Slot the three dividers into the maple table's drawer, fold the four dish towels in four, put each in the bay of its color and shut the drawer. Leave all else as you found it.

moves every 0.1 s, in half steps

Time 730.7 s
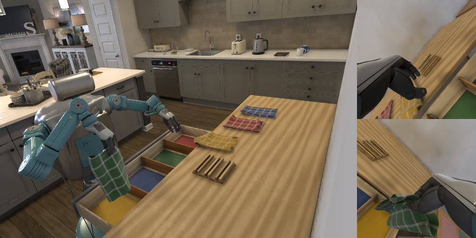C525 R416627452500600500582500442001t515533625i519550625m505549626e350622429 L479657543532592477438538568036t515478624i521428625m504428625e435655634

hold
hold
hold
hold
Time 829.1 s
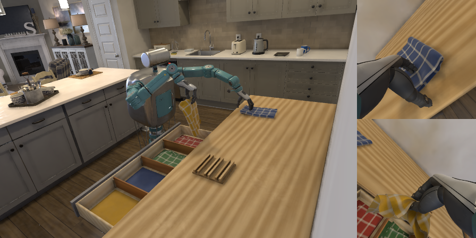C525 R509626572504600497582495443001t514532626i522547624m504550625e425614570 L610685662494600504418493557086t515503624i521404625m504401625e553624734

L479506516
L477506517500500500500m500503500
L477506517m500504500
L477506519500500500500
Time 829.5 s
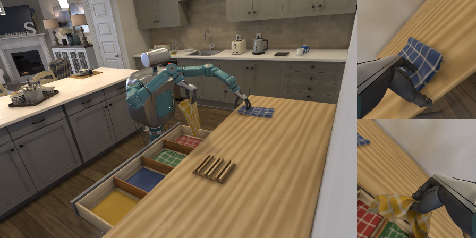C525 R509626572504600497582495443001t514532626i522547624m504550625e425614570 L606685665496600503418495558086t515503624i521404625m505401625e554623741

L479506518500500500500m500504500
L479508516497500496500e498492531
L477510517495500493500m500504501
L477512519492500489500
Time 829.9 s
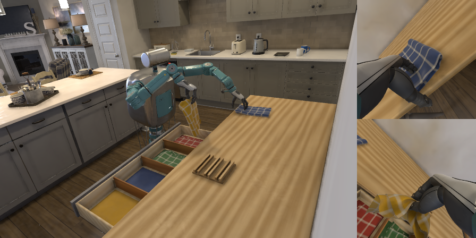C525 R509626572504600497582495443001t514532626i522547624m504550625e425614570 L602686669500600500418500558085t515503624i521404625m505402625e553622748

L477514519489500486500i501499500m500504501
L477516519489500484500
L475516517488500482500m499504500
L475516517486500482500
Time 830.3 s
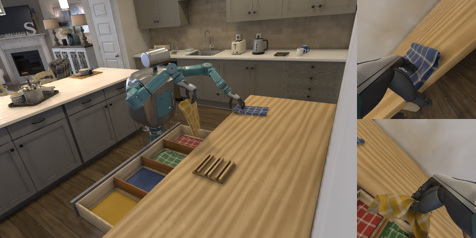C525 R509626572504600497582495443001t514532626i522547624m504550625e425614570 L598688672513599491420516557085t515503624i521403625m504403625e552625758

L477516517487500484500
L477516517487500484500m500504500
L477516517488500482500i499501500
L479516516488500482500
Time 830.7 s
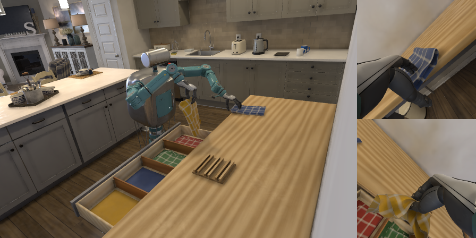C525 R509626572504600497582495443001t514532626i522547624m504550625e425614570 L593690675527595482423532555085t515503624i521403625m504403625e549630766

L481516516486500482500
L484516513486500482500
L489516508486500482500i500501500
L496514503486500482500
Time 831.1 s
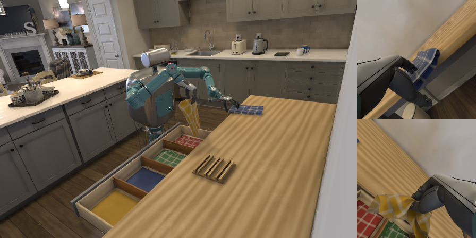C525 R509626572504600497582495443001t514532626i522547624m504550625e425614570 L591692677539588472429548551085t515503624i521403625m504404625e546636771

L500514502486500482500e494522501
L500514500486500482500m501503501e495522497
L500514500486500482500m501502501e495526497
L500514500488500482500e495528495
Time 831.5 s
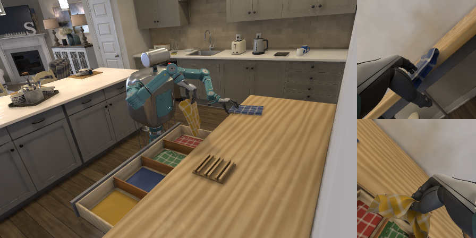C525 R509626572504600497582495443001t514532626i522547624m504550625e425614570 L591694676551578464436562545085t515503624i521403625m504404626e545641771

L502514500488500482500e495526493
L500512500491500487500m500502500
L500510498495500493500i501502501
L500506498497500496500
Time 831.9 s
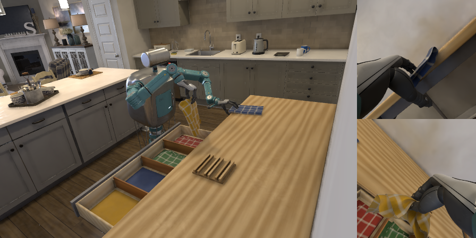C525 R509626572504600497582495443001t514532626i522547624m504550625e425613570 L592696676558570459443571541085t515503624i521403625m504403626e544645770

L500504500
hold
Li500502500
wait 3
L500502500m500502500
L500498500
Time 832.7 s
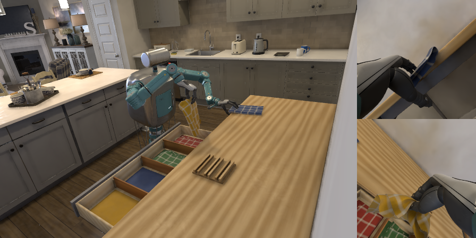C525 R509626572504600497582495443001t514532626i522547624m504550625e425613570 L592696676559569458444572540085t515503624i521403625m504403625e544646770

L502492500
L502488498
L506486497m500500499
L509488496i500499500m500499500
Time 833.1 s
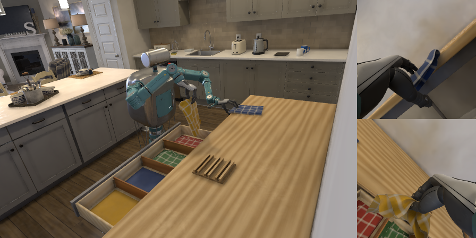C525 R509626572504600497582495443001t514532626i522547624m504550625e425613570 L592694676558570459443572541083t515503624i521405626m504405625e544645770

L513494493m500498500
L514498489
L514500489
L516500489
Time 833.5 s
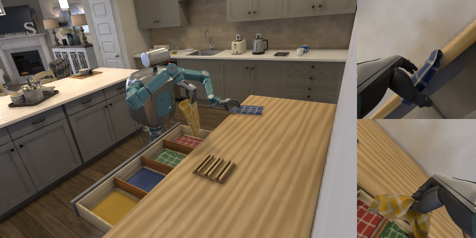C525 R509626572504600497582495443001t514532626i522547624m504550625e425613570 L595693674558570459443572541085t515503624i521404626m504403625e545645769

L516500489
L514500489
L514500489
L513500491
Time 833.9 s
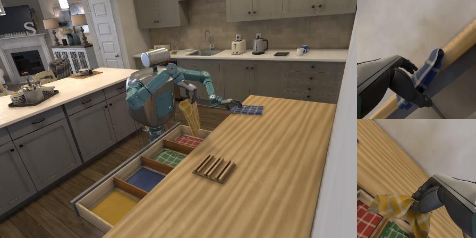C525 R509626572504600497582495443001t514532626i522547624m504550625e425613570 L598693671559570459443572541085t515503624i521404626m504403625e546645766

L509500494
L506500497
L504500497
hold
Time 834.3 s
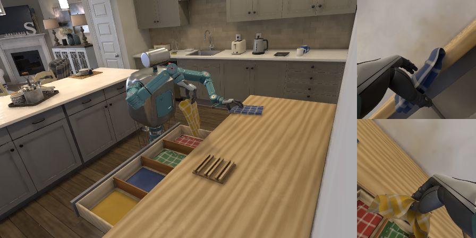C525 R509626572504600497582495443001t514532626i522547624m504550625e425613570 L600693670558570459443572541085t515503624i521404626m504403625e546646765

hold
hold
L498498500t500495500i500504500m500505500
L496498503
L496496503i500504500m500505500
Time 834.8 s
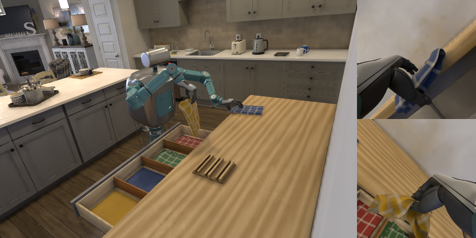C525 R509626572504600497582495443001t514532626i522547624m504550625e425613570 L599692670558570459443572541077t515499625i521407626m504407625e546645765

L496496503t500496500i500504500m500505500
L496496503t500496500i500504500m500505500
L496496503t500496500i500504500m500505500
L496496503t500496500i500504500m500505500
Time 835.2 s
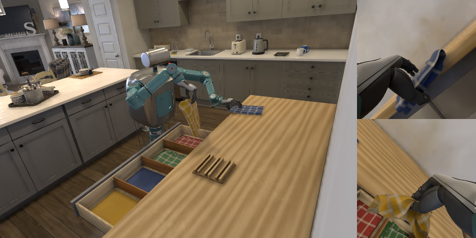C525 R509626572504600497582495443001t514532626i522547624m504550625e425613570 L598691671559570459443572541067t515495625i521412626m504413625e546645766

L498496502t500496500i500504500m500505500
L498496502t500496500i500504500m500505500
L496496503t500496500i500504500m500505500
L496496503t500496500i500505500m500505500
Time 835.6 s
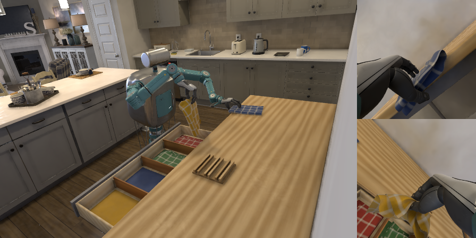C525 R509626572504600497582495443001t514532626i522547624m504550625e425613570 L598691672558570459443572541057t515490625i521417626m504419625e545645767

L496496503t500496500i500505500m500505500
L496496501t500496500i500505500m500505500
L496496501t500496500i500505500m500505500
L498496502t500496500i500505500m500505500
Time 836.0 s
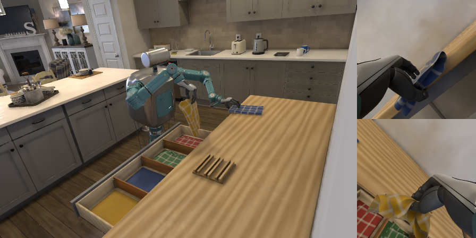C525 R509626572504600497582495443001t514532626i522547624m504550625e425613570 L597690672558570459443572541046t515486625i521423626m504426625e545644768

L499496504t500496500i500505500m500505500
L496496503t500496500i500506500m500505500
L496496503t500495500i500506500m500505500
L496496501t500495500i500506500m500505500
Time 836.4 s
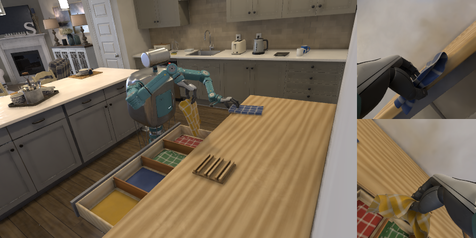C525 R509626572504600497582495443001t514532626i522547624m504550625e425613570 L597689673559570459443572541035t515481625i521430626m504432625e545644769

L496496501t500495500i500506500m500505500e502492502
L496496503t500495500i500506500m500505500
L496496503t500495500i500506500m500505500
L496496503t500495500i500506500m500505500
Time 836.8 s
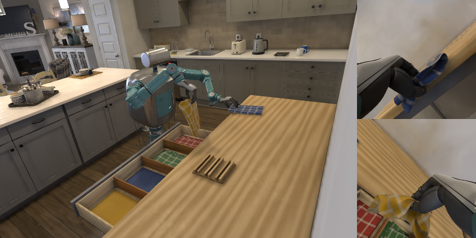C525 R509626572504600497582495443001t514532626i522547624m504550625e425614570 L596688673558570459443572541022t515475625i521437626m504438625e545643769

L496496503t500495500i500506500m500505500
L496496503t500494500i500506500m500505500
L498496502t500494500i500506500m500505500
L498496502t500494500i500507500m500505500
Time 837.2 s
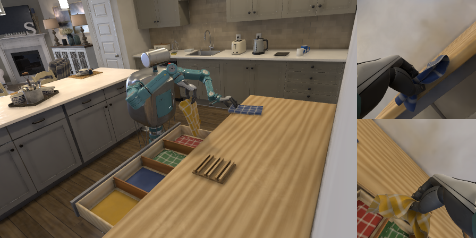C525 R509626572504600497582495443001t514532626i522547624m504550625e425614570 L595687674558570459443572541009t516469625i521444626m504444626e545642770

L496496503t500494500i500507500m500505500
L496496503t500494500i500508499m500506500
L496496501t500493500i500508498m500506500
Lt500492499i499504499m500506499
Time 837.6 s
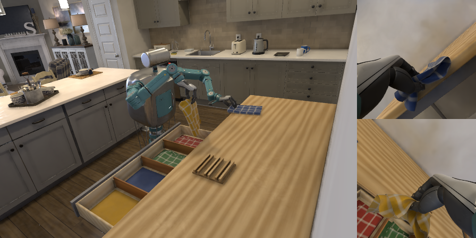C525 R509626572504600497582495443001t514532626i522547624m504550625e425614570 L594686674559570459443572541003t515467626i522448626m504448627e545642771

Lt500488496i499508497m500504497
Lt501480493i498514494m500508495
L500502502t502474490i498518492m501510494
Lm501510495
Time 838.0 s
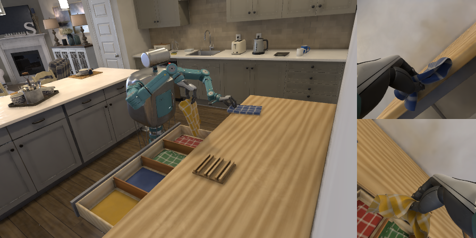C525 R509626572504600497582495443001t514532626i522547624m504550625e425614570 L594686674559570458443572540001t515466625i521450625m504449626e545642771

hold
hold
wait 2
L500498500
L500494500
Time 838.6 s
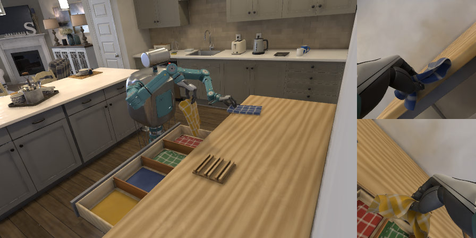C525 R509626572504600497582495443001t514532626i522547624m504550625e425614570 L594686674559570458443572541001t515465625i519450626m504449626e545642771

L502484500500500502500
L502476500501500504500
L502472498503500506500
L504468497505500505500
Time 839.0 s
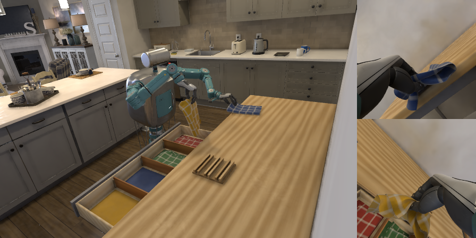C525 R509626572504600497582495443001t514532626i522547624m504550625e425614570 L595682674557571459442570541001t515465625i519450626m504449626e545639772

L506466497505500507500
L505466495506500511500
L507470497508500511500
L506472497508500509500
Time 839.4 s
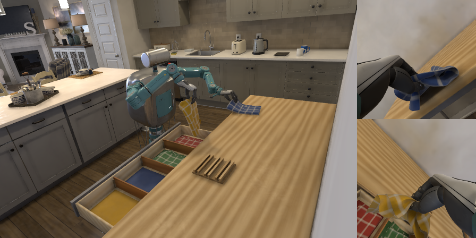C525 R509626572504600497582495443001t514532626i522547624m504550625e425613570 L596675673551578464437563545001t515465625i519450626m504449626e546635772

L504480497505500507500
L502488498e504484497
L502494500500500502500
hold
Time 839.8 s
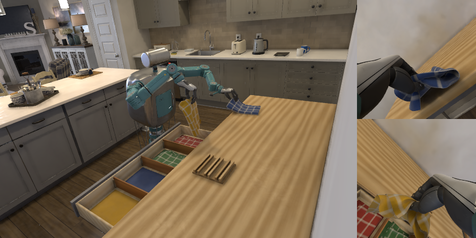C525 R509626572504600497582495443001t514532626i522547624m504550625e425613570 L596672673549580465435560546001t515465625i519450626m504449626e546631772

hold
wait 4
L502492498502500502500
L504484497505500505500
L509468494508500511500
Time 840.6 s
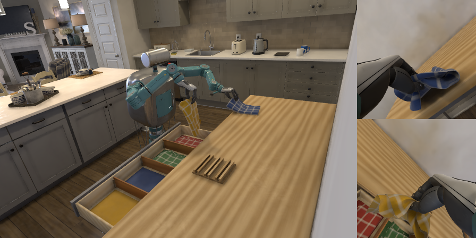C525 R509626572504600497582495443001t514532626i522547624m504550625e425613570 L596671673548581466434559547001t515465625i519450626m504449626e547630771

L513458491509500515500
L514448489511500516500
L512446490512500518500
L513444491514500518500
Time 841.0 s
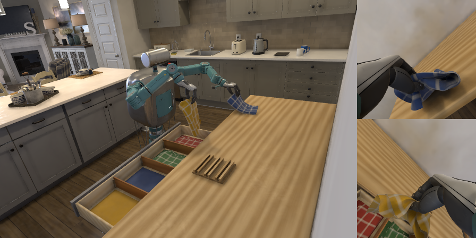C525 R509626572504600497582495443001t514532626i522547624m504550625e425613570 L599661671538588473428547551001t515465625i519450626m504449626e548623768

L513446491514500520500
L510446490514500520500e507454472
L511446492514500520500e506450466
L509444494514498520500
